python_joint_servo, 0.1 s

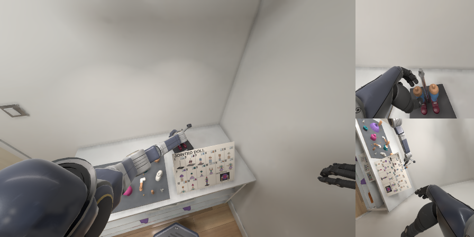R joints 91 65 -45 114 98 -101 -49, 359 -364 554, 30 -17 -94, 51 86 0, 96, tips 15 -12 123, 21 106 124, 4 106 125, -13 107 122, -28 104 102. L joints 14 44 -57 35 -6 -50 114, 671 238 152, 34 -17 -93, -43 -90 1, 37, tips 15 -21 124, 24 -72 125, 6 -73 126, -10 -41 63, -22 -40 56. Torso joints 782. Base. Camera 112 28 909, 69 27 -68, 36 -93 0
right.servo_j([1.593, 1.141, -0.781, 1.987, 1.707, -1.757, -0.860])
right.gripper.move(0.096)
right.move_thumb(0.015, -0.012, 0.123)
right.move_index(0.021, 0.106, 0.124)
right.move_middle(0.004, 0.106, 0.125)
right.move_ring(-0.013, 0.107, 0.122)
right.move_little(-0.028, 0.104, 0.102)
left.servo_j([0.244, 0.763, -1.000, 0.612, -0.112, -0.880, 1.987])
left.gripper.move(0.037)
left.move_thumb(0.015, -0.021, 0.124)
left.move_index(0.024, -0.072, 0.125)
left.move_middle(0.006, -0.073, 0.126)
left.move_ring(-0.010, -0.041, 0.063)
left.move_little(-0.022, -0.040, 0.056)
torso.move(0.782)
base.move(0.000, 0.000, 0.000)

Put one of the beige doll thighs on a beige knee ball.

right.servo_j([1.594, 1.139, -0.781, 1.989, 1.708, -1.757, -0.859])
left.servo_j([0.403, 0.690, -1.040, 0.809, -0.135, -0.942, 1.919])
left.gripper.move(0.036)
left.move_index(0.023, -0.072, 0.125)
left.move_ring(-0.010, -0.041, 0.065)
left.move_little(-0.022, -0.040, 0.057)
